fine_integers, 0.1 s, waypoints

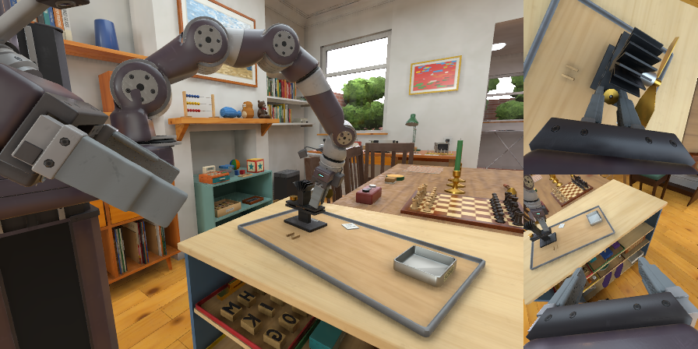R 372 53 277, 36 70 -62, 88 -47 -3, 94. L 224 619 99, -37 8 -93, -4 99 10, 26. Base. Camera 586 -56 326, -65 74 -18, 76 65 -3
37163,5265,27704,-21242,-12492,-10111,9400,22421,61879,9862,855,-27636,-1269,2602,0,0,0

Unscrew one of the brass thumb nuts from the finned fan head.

37135,5277,27714,-21231,-12488,-10126,9400,22377,61909,9871,7547,-26835,-2496,2387,3,-24,-1
